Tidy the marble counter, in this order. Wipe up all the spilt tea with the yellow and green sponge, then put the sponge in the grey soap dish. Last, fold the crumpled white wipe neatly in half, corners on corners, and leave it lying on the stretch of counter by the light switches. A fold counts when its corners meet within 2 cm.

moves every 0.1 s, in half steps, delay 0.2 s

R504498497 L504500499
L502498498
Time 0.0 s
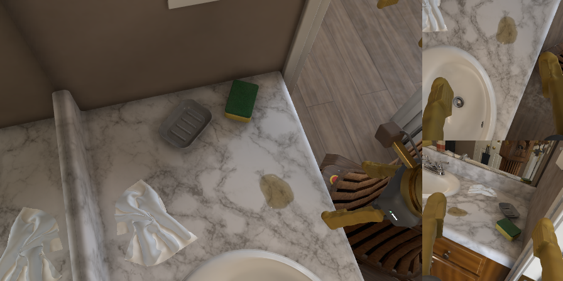C565 R596648386416508446446501584100e674604471 L557648299464590524567507573100e626544312

L496502503500504502500
L488506512500510502500
L478512524501518504500
L468520538499524506500e434518504
L460528556501530508500e421520500
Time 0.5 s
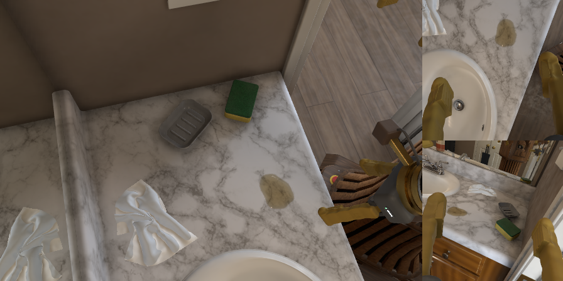C565 R596648386417508445445501584100e675604471 L555649301464590526570508571100e625544311

L453534574504538509500e410526496
L446538593506542513500
L443540610509546517500
L443542629514548520500e386546476
L446540646519548523500e381554471
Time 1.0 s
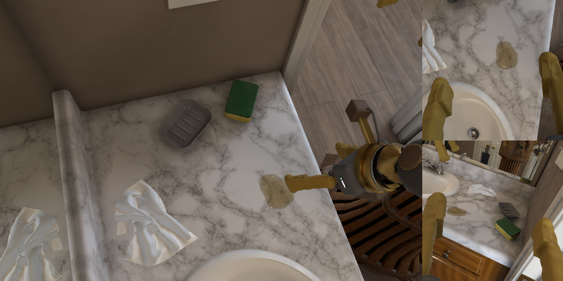C565 R596648386416508446445501584100e675604471 L546655315466587536584511553100e614546308

L450534660523548526500e378564466
L460524668527546527500e380572465
L469512675530542529500e382580465
L477498673530538529500e387588462
L483488662529532527500e390598457
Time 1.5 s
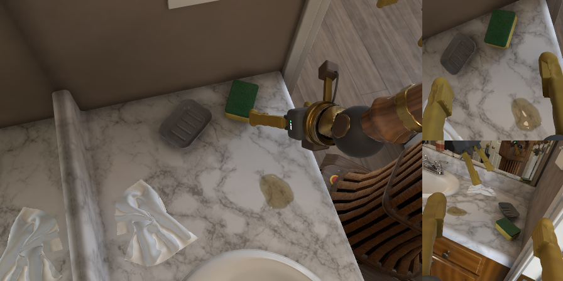C565 R595648386416508446446501584100e675604471 L535663346469576558595520524100e595554300

L490486642522526520500e396606452
L498492618514520510500e401616449
L505500591504516499500e409622450
L508504566497516492500e417628448
L506498542494516489500e426632442
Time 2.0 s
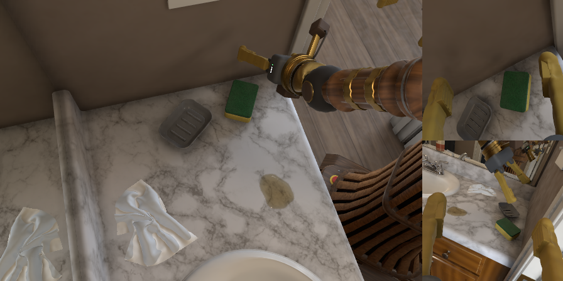C565 R596648386416508446445501584100e675604471 L532662377473562574595531509100e578568292

L501490518493516485500e433638437
L493480497495516483500e446636437
L487472476499518482500e456630441
L484466460501518484500e468620449
L482460446503518483500e479610453
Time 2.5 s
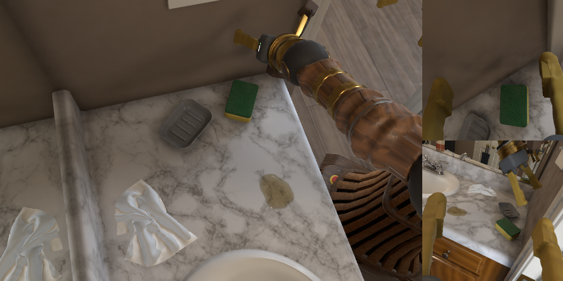C565 R596648386416508446445501584100e675604471 L531661384487567573598522497100e567587279

L482456434505518485500e487594462
L480456424508518486500e492582469
L484460415508518488500e497572472
L488468413506516489500e498562480
L494478412502514487500e500546488
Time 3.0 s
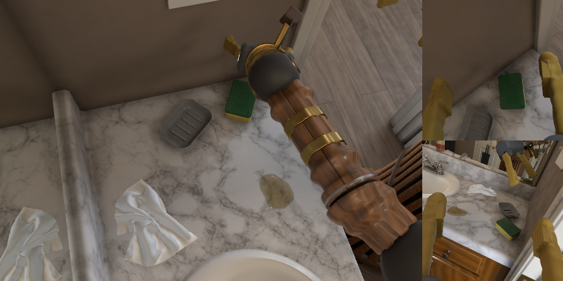C565 R596648386417508445445501584100e675604471 L526654372504566575598511485100e564606264

L499486417498512488500e496538499
L503492426496512489500e493528507
L505496440496508491500e492522512
L506500454497506492500e489512518
L507500470497504494500e488512523
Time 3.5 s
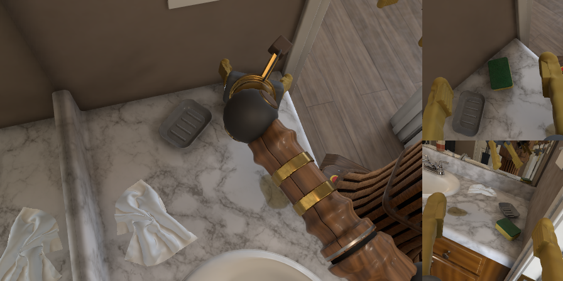C565 R596648386417508445445501584100e675604471 L524650355516565574597503476100e567615255

hold
L505498493
hold
hold
hold
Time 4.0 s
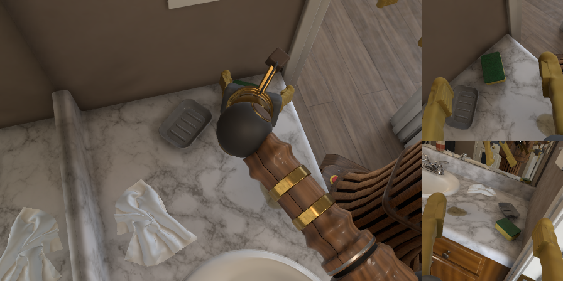C565 R596648386416508446445501584100e675604471 L524651350520565573596500474100e569617252

hold
hold
L508496497
hold
hold
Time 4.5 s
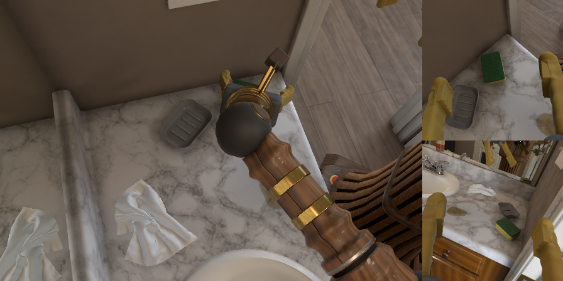C565 R595648386416508446445501584100e675604471 L524651350520565573596500474100e568617253

hold
hold
R505500495 L504500499
R505510495e496518501 L504510499e480514534
R505526495e496534501 L504526499e480530534
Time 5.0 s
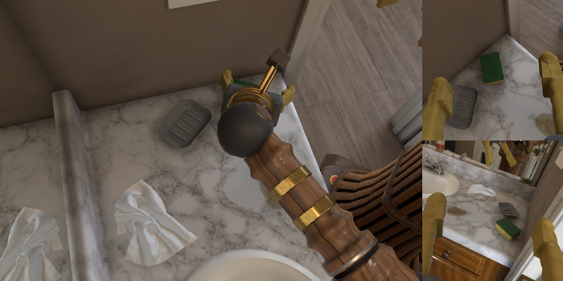C565 R595648386416508446445501584100e675604471 L524650350520565573596500474100e569617252

R503544495e496552501 L504544497e482548534
R503558495e494566501 L504558497e482560532
R501566496e492574501 L504566497e482564532
R502564498e494570501 L504562499e482562532
R500560500e496568501 L504560499e482562532
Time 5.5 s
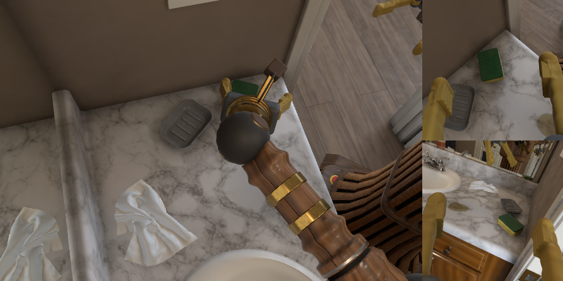C565 R596656386417508445445501584100e674610471 L524658350520565573596500474100e569623252

R502556500e496564501 L504556499e482560532
R502548498e496554501 L504546497e482554532
R502546498e496554501 L504544497e482552532
R502544498e496550499 L504542497e482548532
R504544497e498552500 L504544499e482550532
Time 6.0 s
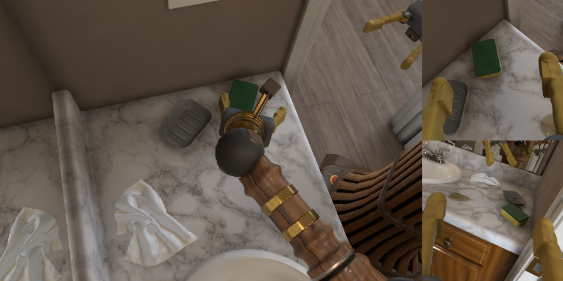C565 R596669386417507445445501584100e674624471 L524671350520565573596500474100e568637252

R504540497e500550500 L504540499e482548532
R503530495e502542500 L504530499e482544532
hold
L504504497
hold
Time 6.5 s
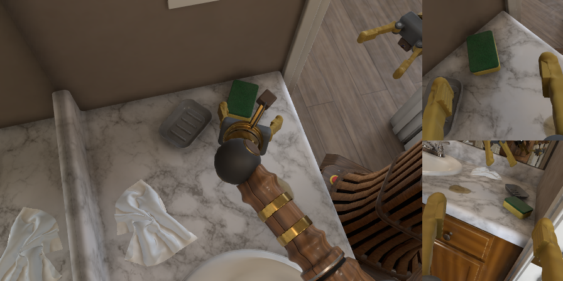C565 R596676386417508445445501584100e674631471 L524678350520565573596500474100e568644253

hold
hold
L503506508
L503512518498500500496
L503526536
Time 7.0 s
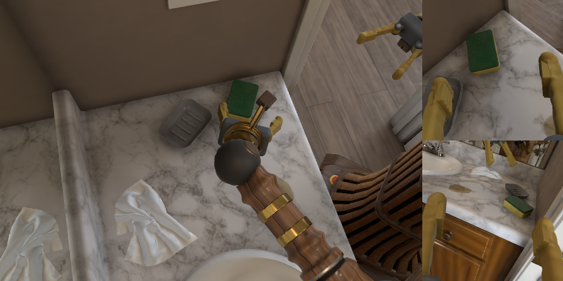C565 R596676386417508445445501584100e675632471 L524679350520565573596500474100e568645253

L502538553498500500496
L502550567
L502554575500500500497
L502558577
L502556577500498502497
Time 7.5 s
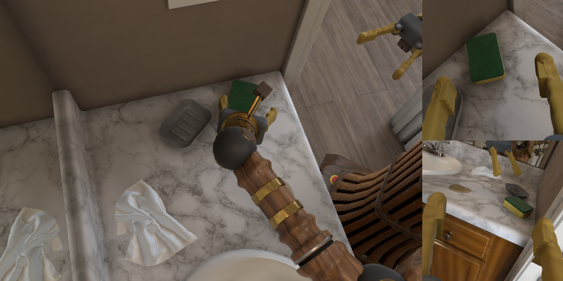C565 R596677386417508445445501584100e675632471 L524686359520566572596499473090e565646258

L503556573
L504554566
L504550552
L505546540
L507540525
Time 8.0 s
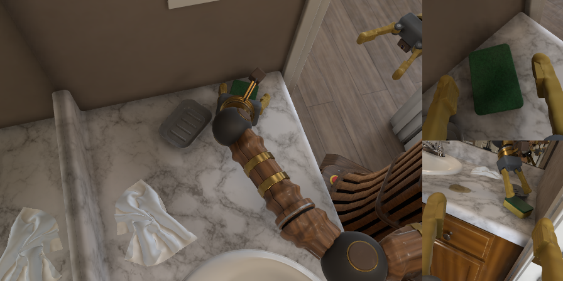C565 R596677386417508445445501584100e675632471 L524697375520566572596500474087e561650271

L507536517
L506528511
L505520507498500500500
hold
hold
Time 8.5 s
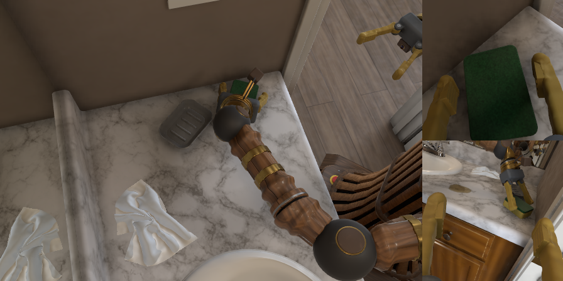C565 R596677386417508445445501584100e675632471 L525706380520566572597500474087e559654277

hold
L504498497500500500461
hold
hold
hold
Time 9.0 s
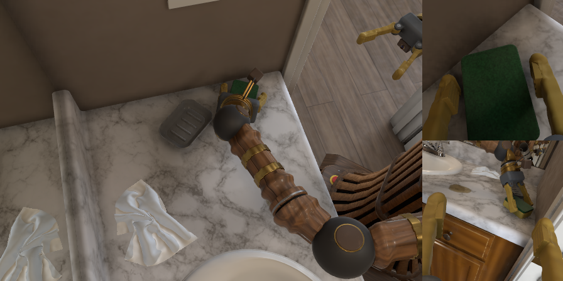C565 R596677386417508445445501584100e675632471 L525707381520567572596500474075e559655278

L504498497500500502495
hold
L504500497500500500490
L504500497500500500490
L504500497500500500507
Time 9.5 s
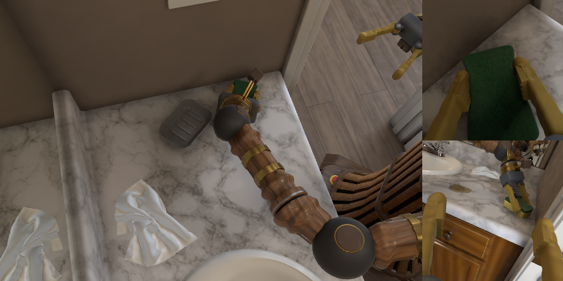C565 R596677386417508445445501584100e675632471 L525706381520566572596500474044e559655277

hold
hold
L504498499
hold
hold
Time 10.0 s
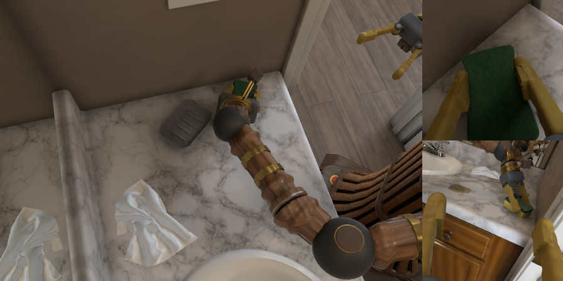C565 R596677386417508445445501584100e675632471 L525707380520566572596500474048e559655277

hold
L505488495
L506476491
L507456484
L510442480
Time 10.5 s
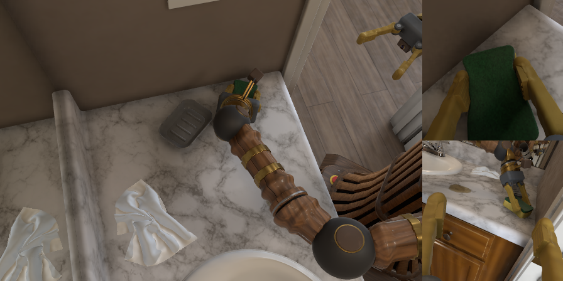C565 R596677386417508445445501584100e675632471 L525706380520566572596500474048e559655277

L509442482
L509454484
L506472491
hold
hold
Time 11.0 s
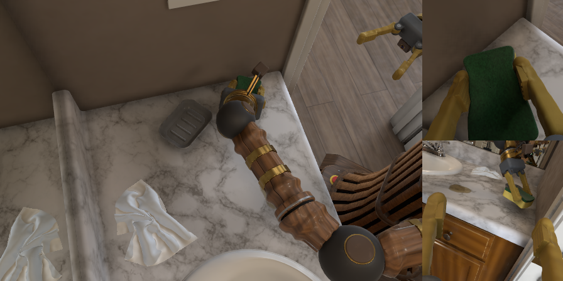C565 R596677386417508445445501584100e675632471 L526696377520566572596500474048e560650273

L504496497
hold
hold
hold
L508498488500494500500
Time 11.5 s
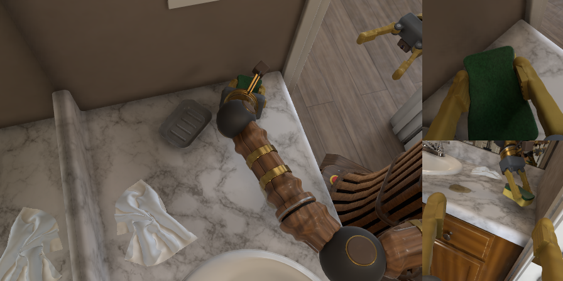C565 R596677386417508445445501584100e675632471 L526695377520566572596500474048e560650273

L514500475500490500500
L526502453500478500500
L536504432498470500500
L545504414498462500500
L552504405500458500500
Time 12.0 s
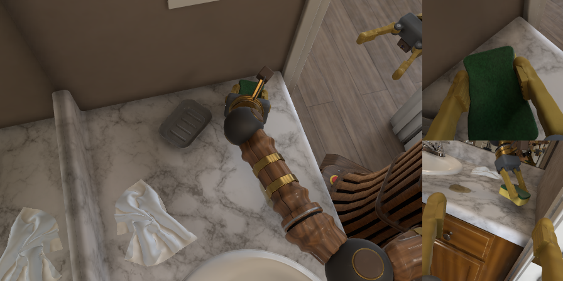C565 R596677386417508445445501584100e675632471 L528696373514566573598500481048e562649268

L555506400500458500500
L554506398500456500500
L555506400500456500500
L555506400500456500500
L553508403502458500500
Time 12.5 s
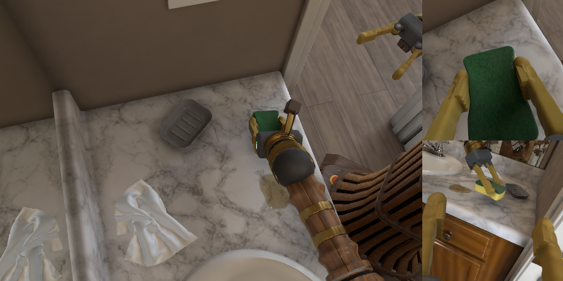C565 R596677386417508445445501584100e675632471 L537697353491567574599501511048e574646244

L550510409500460498500
L541520425500468498500
L531528446500476498500
L518538466
L511542484
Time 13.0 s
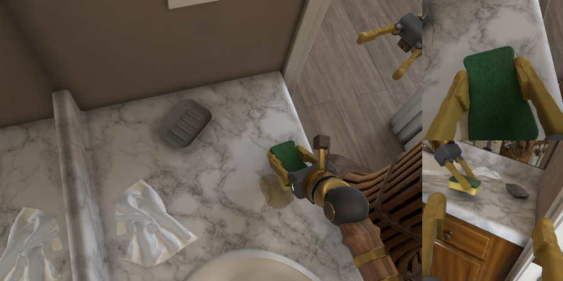C565 R596677386417508445445501584100e675632471 L546699335471566569593500538048e592652226

L505536493
L504528497
L495516495
L486506490
L468504482
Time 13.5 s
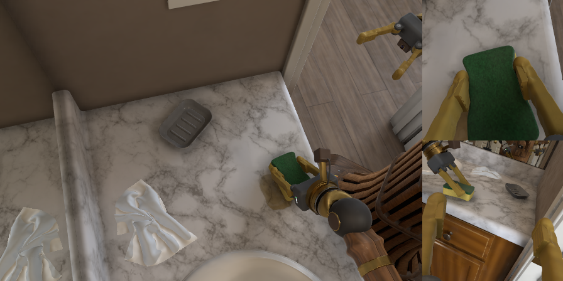C565 R596677386417508445445501584100e675632471 L548707332469566568591500541049e595653224

L452502472
L439500467
L434500463
L436500463
L444500460
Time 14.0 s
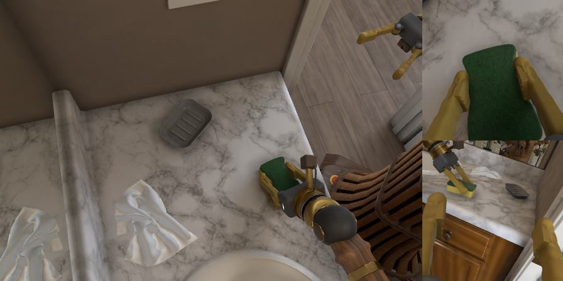C565 R596677386417508445445501584100e675632471 L540707328469566568591500541049e595653224

L465500456
L490500455
L518500468
L542500484
L558500504
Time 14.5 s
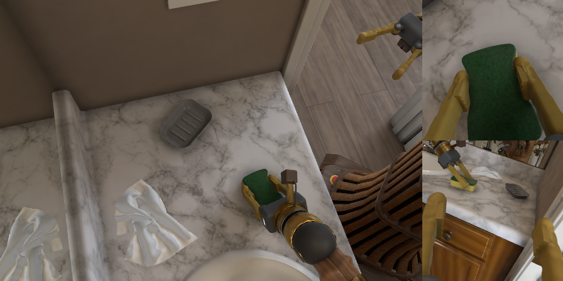C565 R596677386417508445445501584100e675632471 L531707321469566568591500541049e596653224

L568500518
L572500527
L573500531
L564496527
L553488521
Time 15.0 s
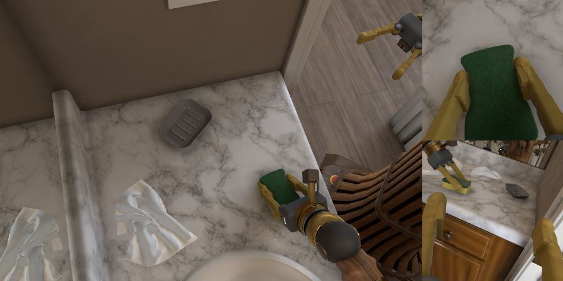C565 R596677386417508445445501584100e675632471 L542707323468566568591500542049e602655221

L535468514
L518450507500498500500
L499440506500492500500
L485446507500484500500
L470460514500474500500
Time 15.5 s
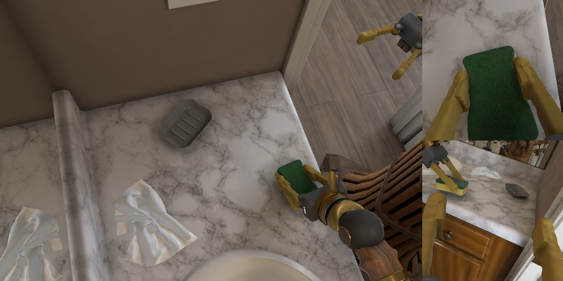C565 R596677386417508445445501584100e675632471 L550702326468567568591500542048e604655220

L459476518500464500500
L449488522500456500500
L447492522500452500500
L445494522500450502500
L445492522500450502500
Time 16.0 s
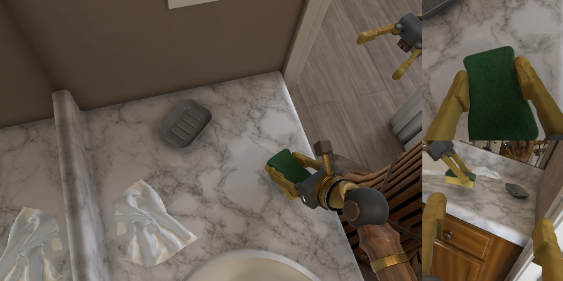C565 R596677386417508445445501584100e675632471 L543696330455567559579500561048e597653223

L445494522500450502500e402470585
L445494522502450502500
L447496522502450502500
L447494522500450500500
L447494522500450500500
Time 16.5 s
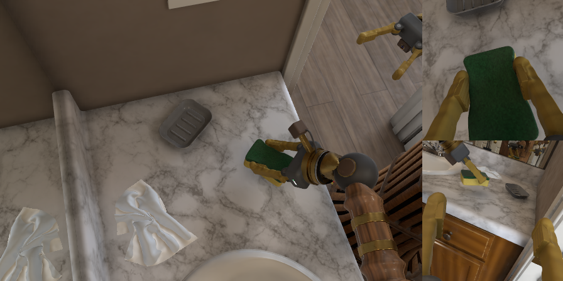C565 R596677386417508445445501584100e675632471 L531695335437567540554500584048e581647236

L447494522500450500500
L449496522500452502500
L449494522502452502500
L451494521503452504500
L451494521505452503500
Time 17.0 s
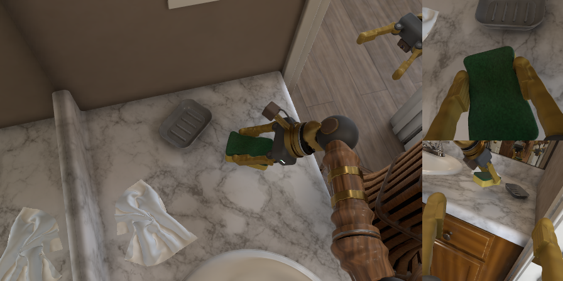C565 R596677386417508445445501584100e675632471 L519695340427567516522500598048e568643253

L451494521505452503500e461510609
L451494521506452501500e467512608
L451494521507452503500
L451496521505452503500
L451494521505452503500
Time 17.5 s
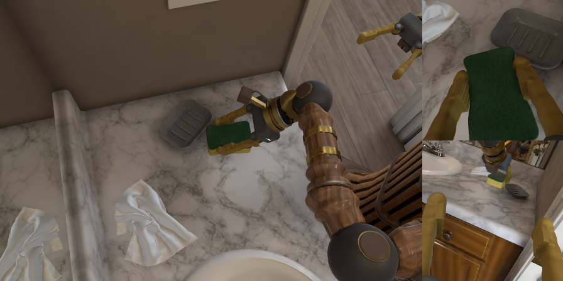C565 R596677386416508446445501584100e675632471 L508694345425566492487497599048e561642272

L453496521504452501500
L453494521507452503500
L455494521507452503500
L457494520505452503500
L461496519504456501500
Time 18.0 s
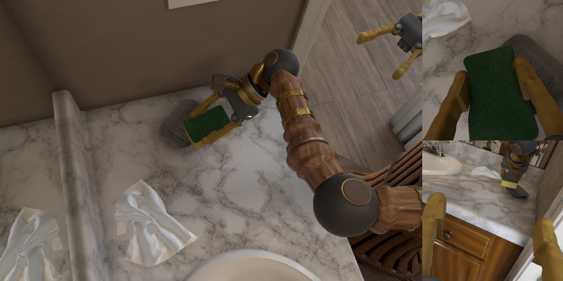C565 R596677386417508445445501584100e675632471 L497693350431565469454493589048e558643291

L470496514504464501500
L481496510502476502500
L492498501502486502500
hold
hold
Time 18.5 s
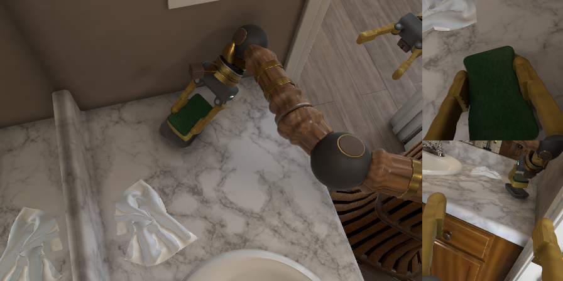C565 R596677386417508445445501584100e675632471 L490693354441566453432491573048e560645310

hold
hold
hold
hold
hold
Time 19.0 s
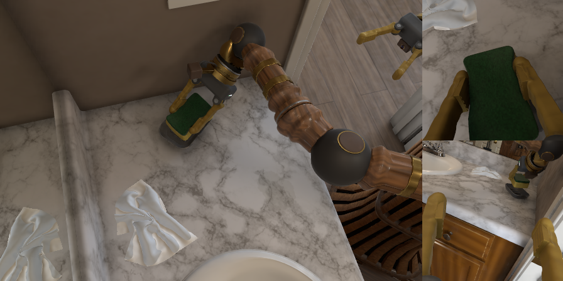C565 R596677386417508445445501584100e675632471 L489693354442566453431490572048e560645311

hold
L500504498
L496514501
L492528503
L491538506
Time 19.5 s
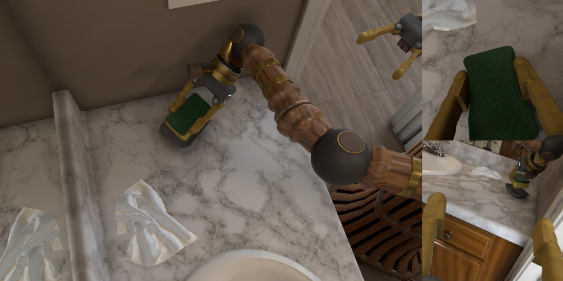C565 R596677386417508445445501584100e675632471 L489693354441566453431490572048e560645312

L492542503
L498540500
L504530497
L507520495
L508508497
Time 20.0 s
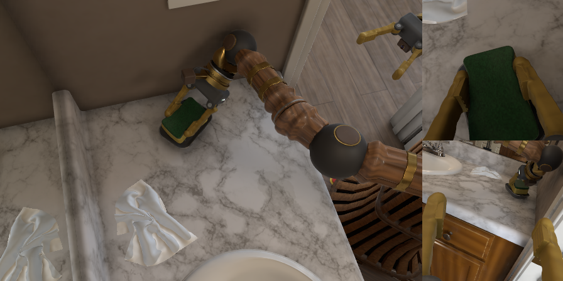C565 R596677386417508445445501584100e675632471 L486701355442566453431490572048e561650316

hold
hold
hold
L507500495500500500509
L507498495
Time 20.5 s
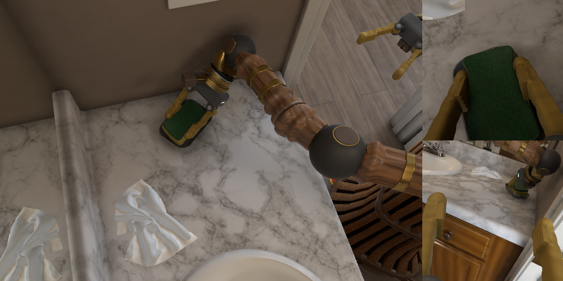C565 R596677386417508445445501584100e675632471 L486703355441566453431490572048e561651316

hold
hold
L507496495500500500509
hold
hold
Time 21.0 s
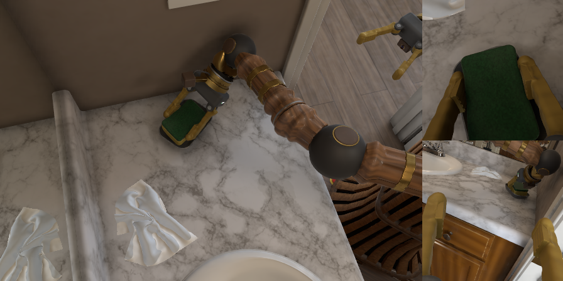C565 R596677386417508445445501584100e675632471 L486703355441566453431490572062e561651316

hold
L508496497
L509490496
L509480496
L511462494
